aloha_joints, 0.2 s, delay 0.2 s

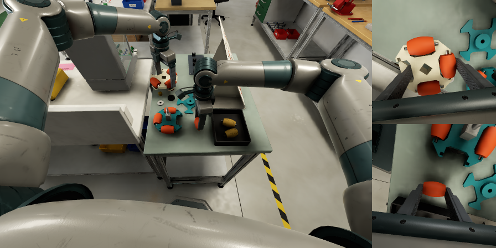R joints 82 17 -93 109 -99 87 -14, 506 7 50, 0 0 -100, 96 29 0, 55. L joints 98 28 -112 76 -78 74 6, 720 204 88, 0 0 -100, -63 -77 0, 106. Torso joints 757. Base. Head 8 56. Camera 128 11 590, 55 8 -83, 15 -99 0
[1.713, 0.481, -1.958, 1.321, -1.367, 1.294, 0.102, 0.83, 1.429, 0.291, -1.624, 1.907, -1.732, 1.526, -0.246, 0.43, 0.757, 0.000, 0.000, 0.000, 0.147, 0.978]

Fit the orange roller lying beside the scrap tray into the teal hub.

[1.715, 0.481, -1.958, 1.323, -1.367, 1.295, 0.104, 0.52, 1.462, 0.120, -1.580, 1.751, -1.688, 1.566, -0.062, 0.35, 0.757, 0.000, 0.000, 0.000, 0.146, 0.978]
